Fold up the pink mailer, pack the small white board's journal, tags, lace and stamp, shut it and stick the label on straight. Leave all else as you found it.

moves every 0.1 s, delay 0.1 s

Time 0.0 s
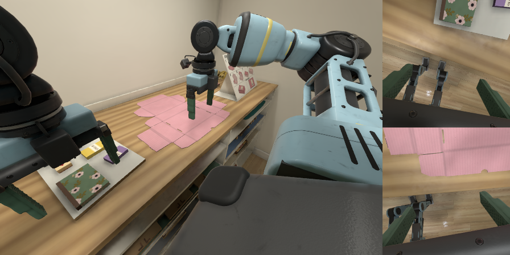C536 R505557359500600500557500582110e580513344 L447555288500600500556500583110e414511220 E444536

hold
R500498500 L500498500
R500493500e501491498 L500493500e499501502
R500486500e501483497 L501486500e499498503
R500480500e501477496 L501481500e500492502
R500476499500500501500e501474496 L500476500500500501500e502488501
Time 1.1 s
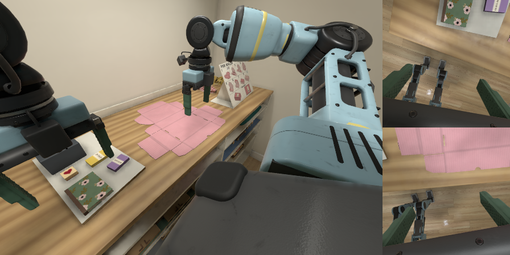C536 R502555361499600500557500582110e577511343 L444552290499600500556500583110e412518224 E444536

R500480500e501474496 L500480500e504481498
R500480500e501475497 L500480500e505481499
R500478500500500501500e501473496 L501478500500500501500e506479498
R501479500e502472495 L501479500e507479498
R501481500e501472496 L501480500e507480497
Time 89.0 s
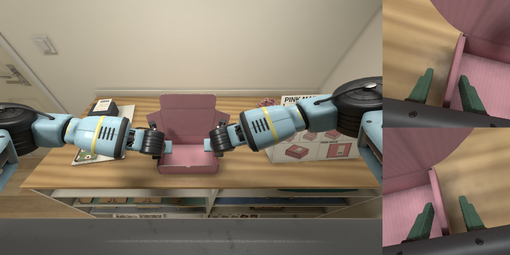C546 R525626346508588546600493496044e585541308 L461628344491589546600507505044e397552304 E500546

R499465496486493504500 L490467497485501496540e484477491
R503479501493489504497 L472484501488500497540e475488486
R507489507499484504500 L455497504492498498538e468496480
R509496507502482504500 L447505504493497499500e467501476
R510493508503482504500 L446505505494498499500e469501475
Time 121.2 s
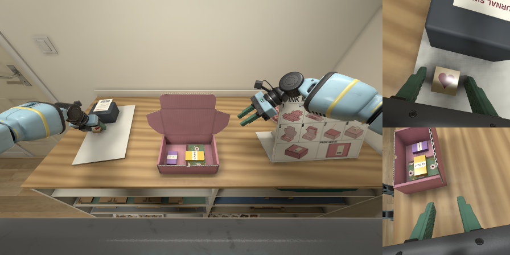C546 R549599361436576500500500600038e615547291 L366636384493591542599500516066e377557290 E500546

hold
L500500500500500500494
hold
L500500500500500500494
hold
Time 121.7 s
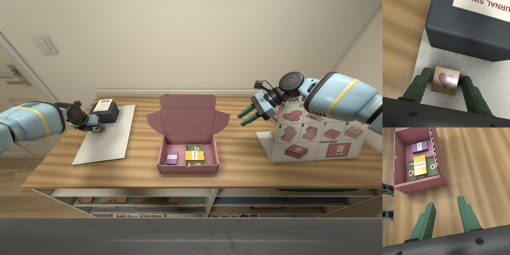C546 R549599361436576500500500600038e615547291 L366636384493591542599500516054e377557290 E500546

L500500500500500500494
hold
L500500500500500500494
hold
L500500500500500500494
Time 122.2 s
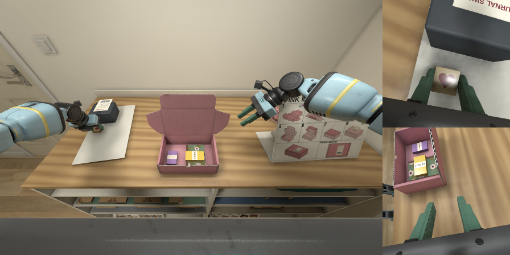C546 R549599361436576500500500600038e615547291 L366636384493591542599500516040e377557290 E500546

hold
L500497500
L500480500
L500464500
L500472500
L500491500
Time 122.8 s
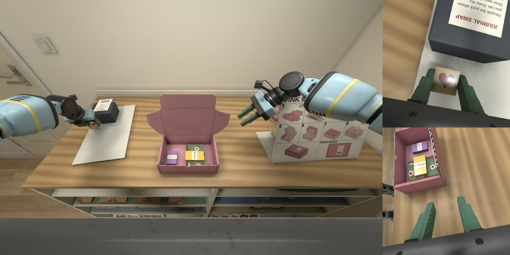C546 R549598361436576500500500600038e615547291 L366626384493590542599500516039e374553288 E500546

hold
hold
hold
hold
hold
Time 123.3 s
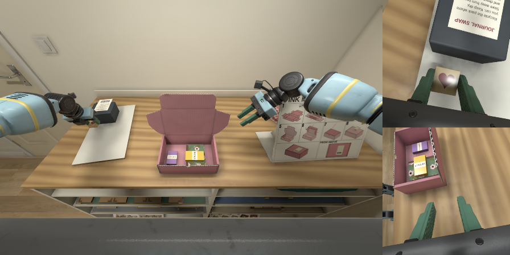C546 R549599361436576500500500600038e615547291 L366625384493591542599500516039e374552288 E500546

L500500500
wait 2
L500477500
L502457498500501500500e491477493
L511460492500505500500e488477488
L522479484499511500500e486486483
L531493479499515500500e485493482
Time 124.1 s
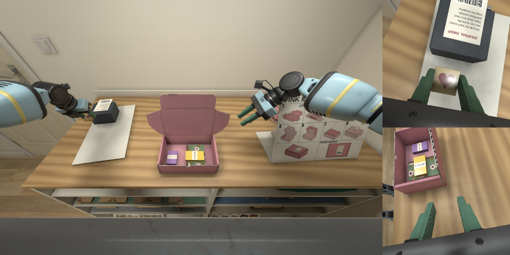C546 R549598361435576500500500600038e615547291 L368612383494590543599500513039e370545285 E500546

L536499477500517500500e486496482
L538502475500518499500
L539502474499519499500
L539503474499519500500
L539503475500519500500
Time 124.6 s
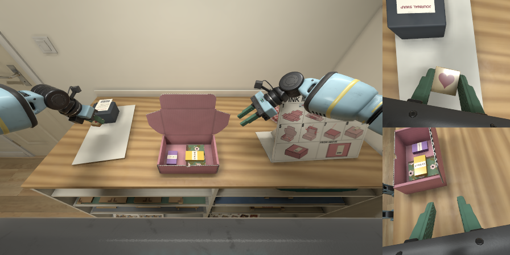C546 R549598361436576500500500600038e615547291 L387611370508591542598500481039e363543275 E500546

L538502475500519499500
L538502474499519499500e496498493
L538502473499518500500e498497496
L539502474500518500500e499499498
L539502474500518500500
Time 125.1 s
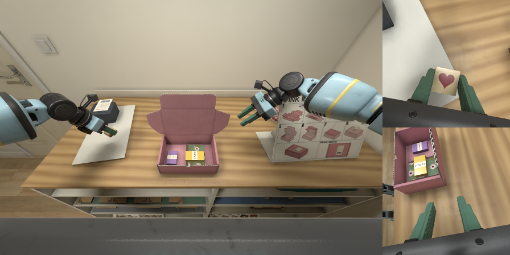C546 R549599361436576500500500600038e615547291 L409612356522591536586500448039e361543271 E500546

L538503474500519500500
L537502474500519500500
L538502474499519499500
L539502478499518499500
L541501483500518500500e511498518
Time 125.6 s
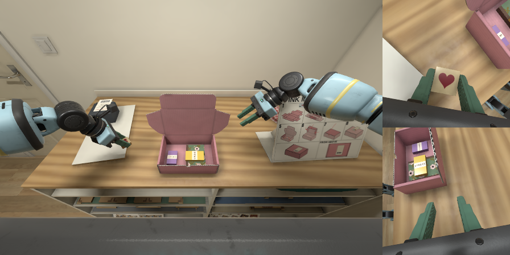C546 R549599361436576500500500600038e615547291 L429613341533591526562500422039e361543272 E500546

L543501491500518500500e517496525
L544501499500519500500
L544501503500519500500
L544501503500518500500
L545501503500518500500
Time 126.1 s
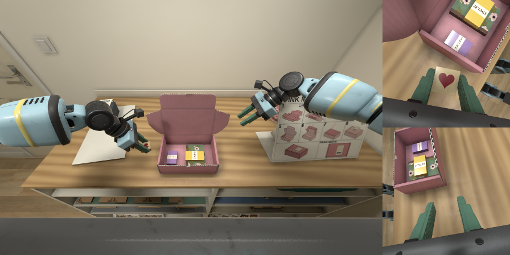C546 R549599361436576500500500600038e615547291 L453614337540591513531500405039e371543286 E500546

L544502503500518500500e533502529
L538508503500516500500e531504524
L531516503500513499500e527510519
L518532501500507499500
L506544500
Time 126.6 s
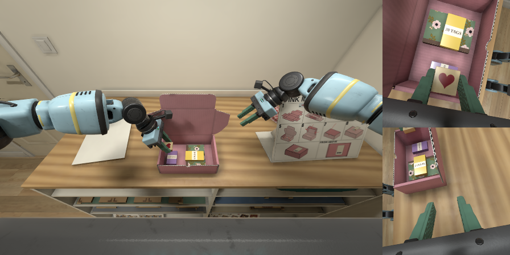C546 R549598361436576500500500600038e615547291 L474618339542591500501500400039e388546300 E500546

L500539500
L499528500501500500515
L499514500
hold
L500500500
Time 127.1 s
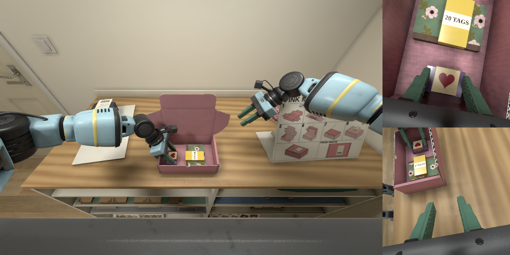C546 R549598361436576500500500600038e615547291 L476635339542591500499500400054e392556301 E500546

L500497500
L500479500e498486500
L499459500500500500494e494475499
L494453501500500501500
L487460500499500503494
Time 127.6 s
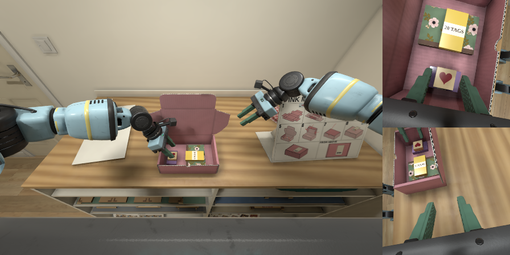C546 R549598361435576500500500600038e615547291 L475623339542591500499500400048e391551301 E500546

L472469503500500506500
L458478505500500509494
L452482504499500511500e483481487
L451483505500500511500e485481487
L453483507500500512500e487484488
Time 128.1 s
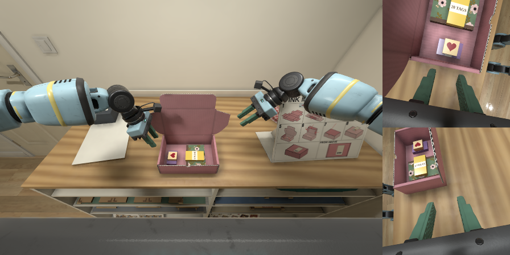C546 R549599361436576500500500600038e615547291 L456608341529596500499500400036e382540296 E500546

L458484510500500512500e493487492
L472483520500500511500e506487503
R498499500 L487481531500500511500
R486501501500501500500 L500482538499500512500
R472500501 L511482539500500511500
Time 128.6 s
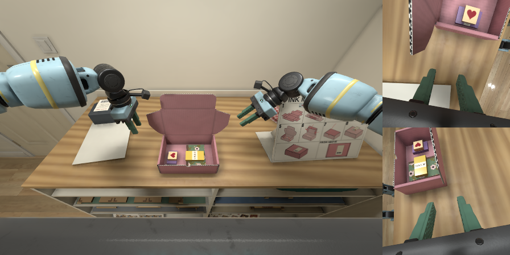C546 R549599361436577500500500600038e615547291 L441600350511599500499500400036e383533295 E500546

R465500500500501500500 L527489525501500507500
R466500500e487496511 L538496510e535495517
R479499500 L528499502
R494499500 L510499501
hold
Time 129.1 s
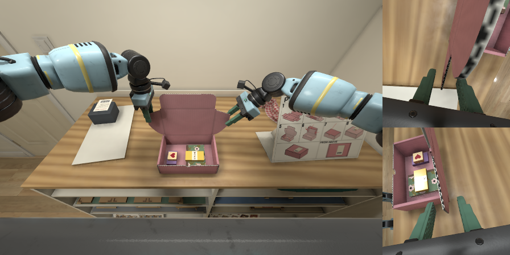C546 R533598361436577500501500600038e609546296 L453595360500600500499500400036e401529305 E500546

hold
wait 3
R500499500
hold
hold
hold
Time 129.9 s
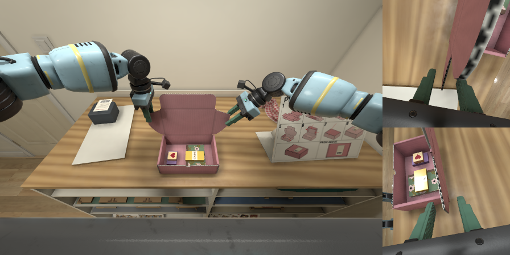C546 R534598361436577501501500600038e609546296 L453595361500600500499500400036e401529305 E500546

R500500500500500500462 L500500500500500500464
hold
hold
hold
hold
hold
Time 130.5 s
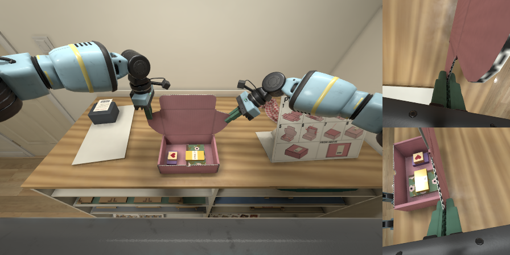C546 R534598361436577501501500600003e609546296 L453595361500600500499500400002e401529305 E500546

R500500499500504500500 L501500498500496500500
R500500496500512500500 L501500495500489500500
R499500493500517500500 L501500493500484500500
R499500492500518500500 L502500492500482500500
R498500492500518499500 L502500492499481500500
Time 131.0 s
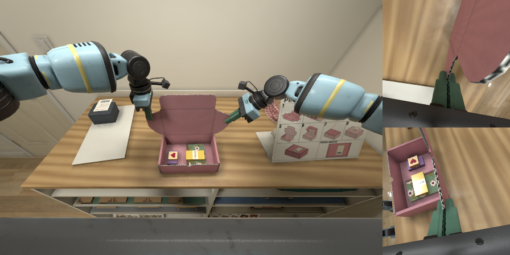C546 R533598360436577510516500599002e613545292 L453595359500600500513500401002e400529305 E500546

R497500493500518499500e508484491 L502500493499482500500e499495498
R497500493500518499500e505481494 L503500493500482500500e500494498
R496500493500518499500e502481496 L504500493500482500500e500495499
R496500493500518500500e499482499 L504501493500482500500
R495500493499517500500 L505500493500482500500
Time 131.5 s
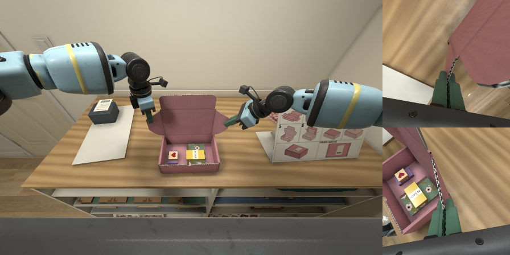C546 R532598356444576532549500587002e618537288 L455595355500600500546500411002e399527304 E500546

R494499494499517499500 L505500494499481500500
R493499494499518499500 L505500494499482500500
R493500494500518500500 L506500494500482500500
R493500495500518500500 L507500495500482500500
R492500496500518500500e489502510 L507501495500482500500e504495500
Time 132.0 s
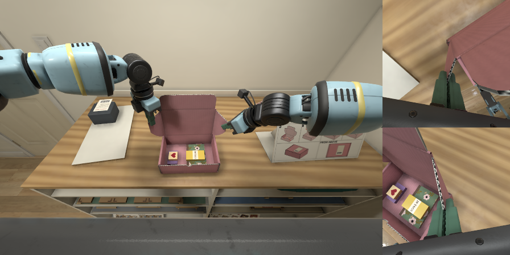C546 R529598352457576548575500566002e616532289 L457595351500600500574500432002e399525303 E500546

R492500496501517500500 L507501495501482500500e503493499
R492501496502517500500 L508501494502483500500
R491502495503517500500 L508502494503483499500
R491501495503517500500 L508502494504483499500
R491502494504517500500 L508503494505483499500
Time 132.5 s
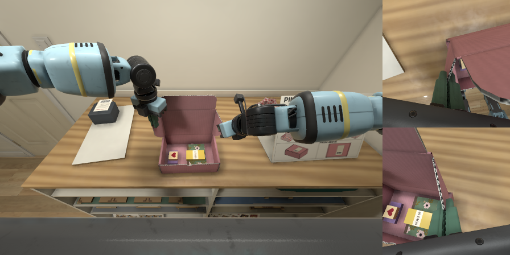C546 R526599349476574562593499537002e610536295 L461595349500600503592501461002e400523303 E500546

R491503494506516501500e476509516 L508504493506484498500
R491504494507516501500e475510516 L508504492508485498500
R491504494508515501500e473513516 L508505492509485498500
R492505493509514501500e473516514 L508506492510485497500
R493507492511511502500e474518512 L506508491512488497500
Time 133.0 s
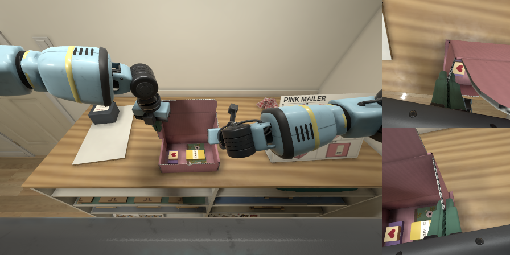C546 R522601346496566575600499506002e598541303 L464597345500599515600501492002e399520302 E500546

R494509491514508501500 L504510489515492498500e499493497
R496511489516505500500 L503513488517496498500e501497499
R498512489517502499500 L502514487518499499500e501501501
R498513490517500499500 L501515488518501500500e503507504
R499513491517500498500 L501515489518501500500e505512506
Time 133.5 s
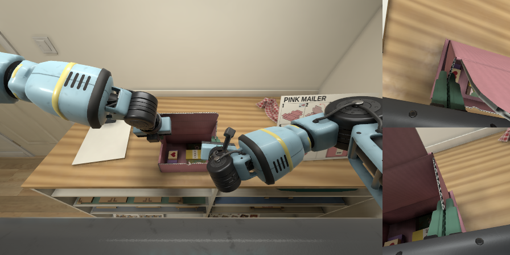C546 R520606341505542590600504492002e586553308 L466602339500591542600497507002e399518301 E500546

R499510493514500498500 L502512492514501499500e505512506
L502506495
R499502500 L502502498
R499500501
L502501500
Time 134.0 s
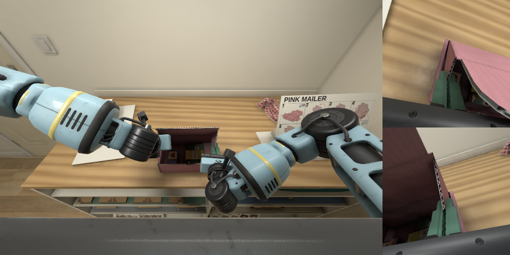C546 R520610338505525597600505493002e581560308 L466607335500581559600496506002e400522303 E500546

L502501500500502500532
hold
hold
hold
hold
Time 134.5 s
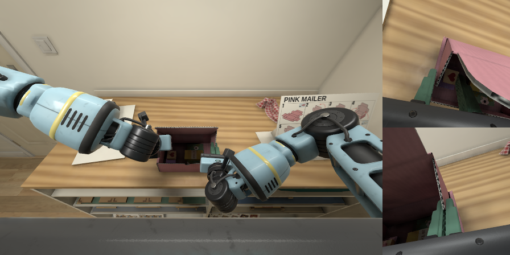C546 R520610338505525597600505494002e581560308 L466607335501581559600496505034e400522303 E500546

hold
L495496494500501501520
L486489483499504501500
L476485484497509502500e464491477
L468487495496514503500e450501468
R499500500501500500500 L466488505495517504500e448509464
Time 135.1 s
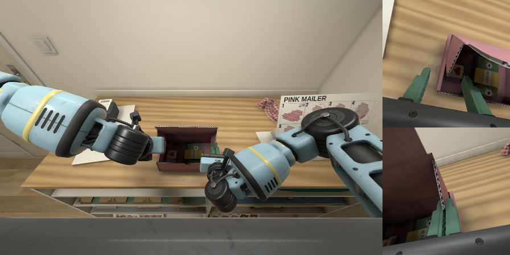C546 R520610338505525597600504493002e580560308 L461603330504582557600497498054e392520298 E500546

L468488508494518504500e456507464
L478482508494518504500e468504470
L491475507495518504500e483497480
L502471505495518505500
L511467505495518505500
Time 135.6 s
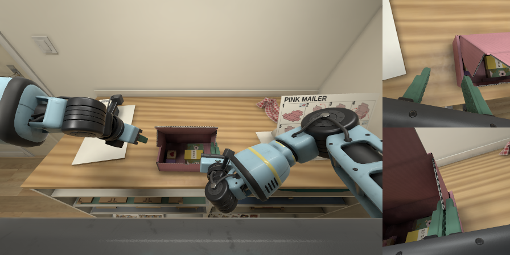C546 R520610338505525597600504494002e581560308 L448594333515588545594502465054e372522281 E500546

L516465505494518505500
L517464504494518504500
L519468503495519504497
L521474504495519504500e520486512
L525484506494518504500e526489518
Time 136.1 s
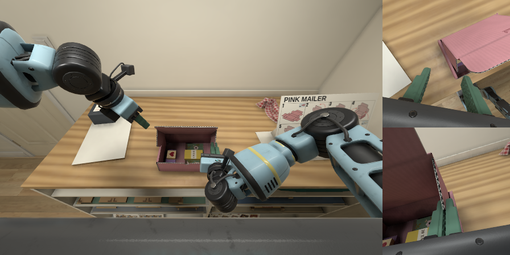C546 R520610338505525597600504494002e580560308 L456575336521593530576504435051e377513283 E500546

L530493508494517504500e531494523
L534502508495518504500e534500526
L537506509495518504500e537502526
L537509509495518504500
L537509509495518503500
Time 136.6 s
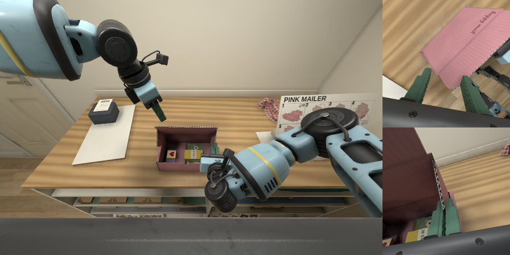C546 R520610338505525597600504493002e580560308 L472572340521597513550501413051e395510295 E500546

L538510510495518503500
L537510510495517504500
L537509510495518504500e549511516
L537509509495518504500e551511513
L532512501496515503500e541512509
